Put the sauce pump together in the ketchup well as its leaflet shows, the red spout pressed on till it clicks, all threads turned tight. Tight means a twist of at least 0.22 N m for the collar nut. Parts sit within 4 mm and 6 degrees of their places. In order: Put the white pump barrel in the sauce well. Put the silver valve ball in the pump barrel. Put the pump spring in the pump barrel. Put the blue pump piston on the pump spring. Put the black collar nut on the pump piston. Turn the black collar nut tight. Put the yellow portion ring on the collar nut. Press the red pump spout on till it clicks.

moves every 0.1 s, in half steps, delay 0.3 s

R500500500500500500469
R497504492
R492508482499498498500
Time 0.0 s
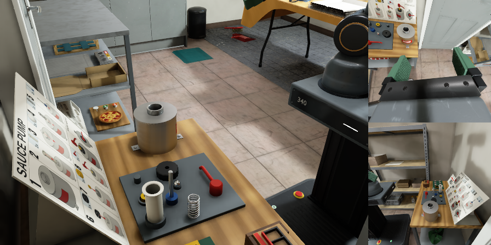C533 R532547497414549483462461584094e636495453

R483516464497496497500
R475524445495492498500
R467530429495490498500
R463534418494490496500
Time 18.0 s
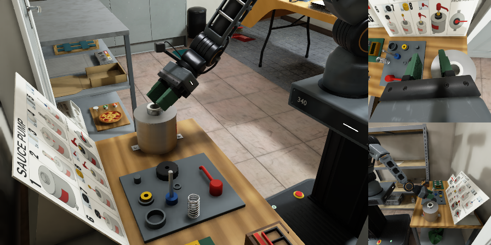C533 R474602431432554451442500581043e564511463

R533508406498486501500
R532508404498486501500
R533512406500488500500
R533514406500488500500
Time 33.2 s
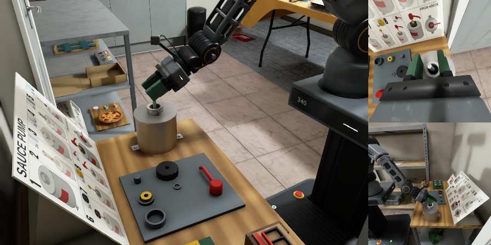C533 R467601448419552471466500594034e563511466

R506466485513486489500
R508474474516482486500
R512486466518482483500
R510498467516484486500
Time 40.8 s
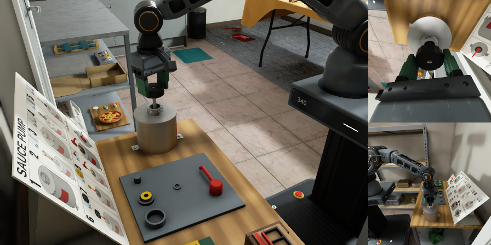C533 R472601450500600500427500431057e552525461

R500510500
R500510500
R500512500
R500512500
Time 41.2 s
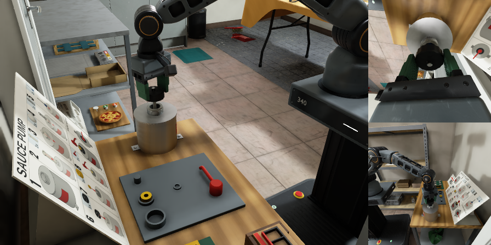C533 R472604450500600500427500431057e551526461

R500510500
R500510500
R500512500
R500512500
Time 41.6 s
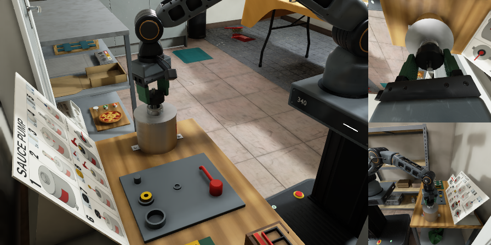C533 R472607450500600500427500431057e551527461

R500510500
R500510500
R501512502
R501512502
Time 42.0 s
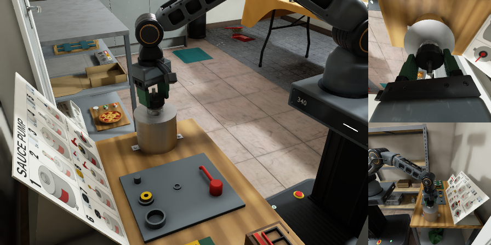C533 R472609450500600500427500431057e550528461

R500510500
R500510500
R500500500
hold
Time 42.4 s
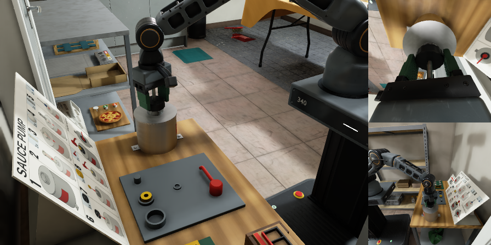C533 R472612450500600500427500431057e549529461

hold
hold
hold
hold
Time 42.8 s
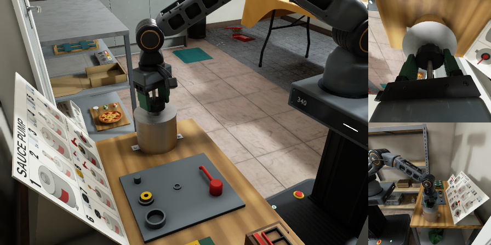C533 R472612450500600500427500431057e549529461

R500500500500542500500
R500500500500586500500
R500500500500602500500
R500500500501602502500
R500500500501602502500
R500500500500602500500
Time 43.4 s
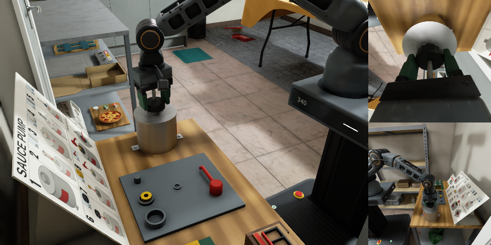C533 R472612450500600500409500458057e549529461

R498500501499602503500
R498500501499600503500
R498500501501602502500
R498500501500596500510
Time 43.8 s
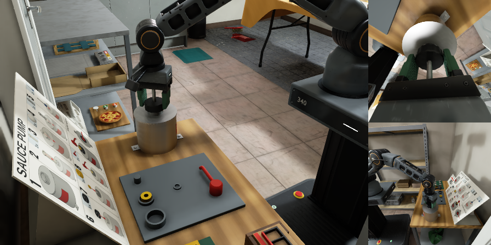C533 R472612450500600500406500535057e549529461

R498500501500560500500
hold
hold
R502500499500500500500
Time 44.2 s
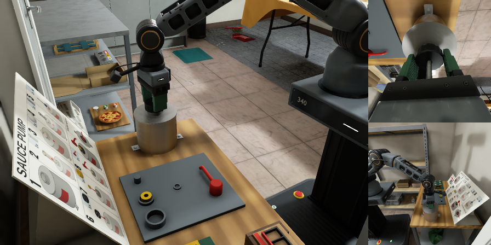C533 R472612450500600500456500590057e549529461

hold
R500500500500492500500
R500500500500454500500
R500500500500412500500
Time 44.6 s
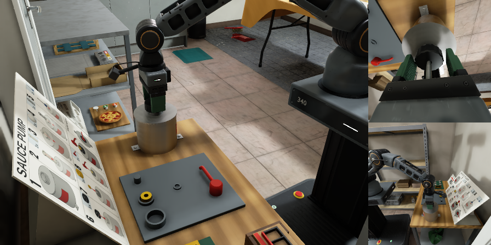C533 R472612450500600500464500593067e549529461

R500500500500394500500
R500500500500392500500
R500500500500392500500
R500500500500392500500
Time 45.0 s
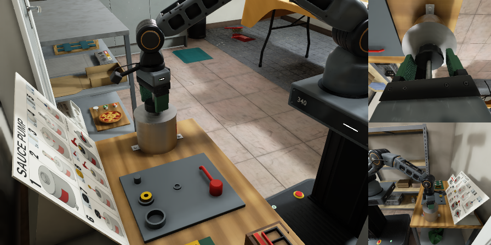C533 R472612450500600500434500576067e549529461

R500500500500390500500
R500500500500390500500
R500500500500392500500
R500500500500392500500
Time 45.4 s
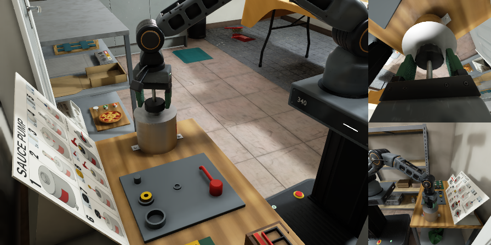C533 R472612450500600500400500503067e549529461

R500500500500392500500
R500500500500392500500
R500500500502390499500
R500500500502390499500
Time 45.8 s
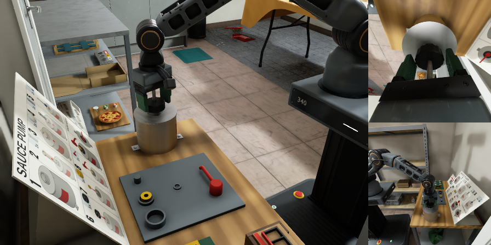C533 R472612450500600500431500427067e549529461

R500500500500392500500
R500500500500392500500
R500498500500392500500
R500500500500390500500
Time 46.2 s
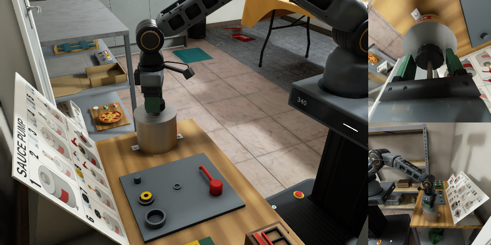C533 R472612450500600500508500400067e549529461

R500500500500392500500
R500500500500392500500
R500500500500392500500
R500500500500392500500
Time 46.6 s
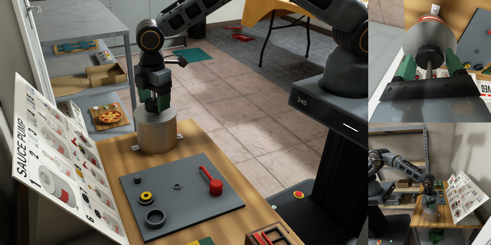C533 R472612450500600500579500439067e549529461

R500500500500390500500
R500500500501390502500
R500500500501392502500
R500498500502392499500
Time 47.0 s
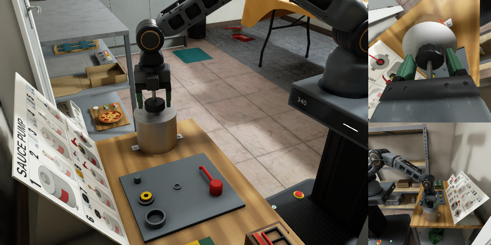C533 R472612450500600500598500518067e549529461

R500498500502392499500
R500500500500400500500
R500500500500438500500
R500500500500478500500
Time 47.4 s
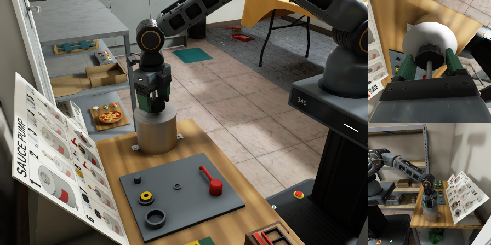C533 R472612450500600500552500585067e549529461

R500500500
R500500500500502500480
hold
hold
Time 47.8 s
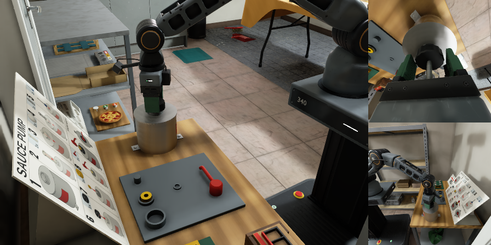C533 R472612450500600500506500600067e549529461

hold
hold
hold
hold
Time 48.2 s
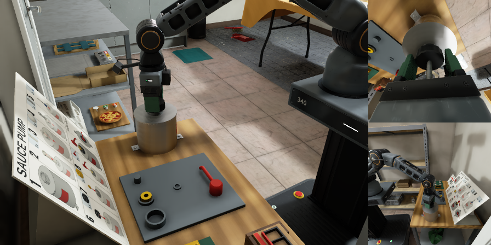C533 R472612450500600500507500600058e549529461

hold
R500500500500546500500
R500500500500592500500
R500500500498606501500
R500500500498608501500
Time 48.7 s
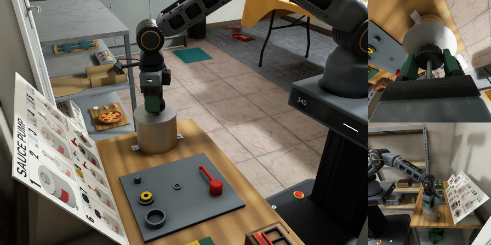C533 R472612450500600500512500599057e549529461

R500500500498610501500
R500500500498610501500
R500500500499610503500
R500500500501608502500
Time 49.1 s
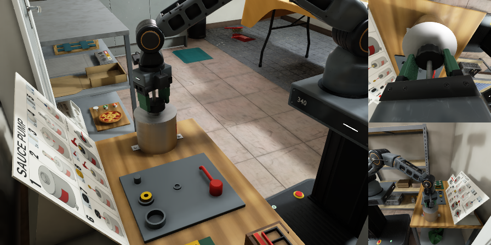C533 R472612450500600500580500560057e549529461

R500500500501610502500
R500500500499610503500
R498500501499608503500
R498502501501608502500
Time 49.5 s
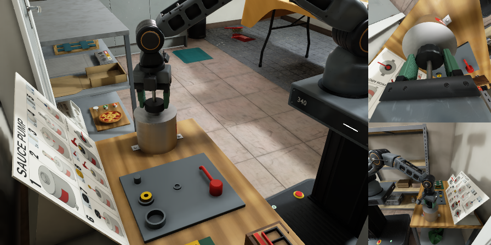C533 R472613450500600500598500480057e549529461

R498502501500610500500
R498502501500608500500
R498502501501608502500
R498502501501608502500
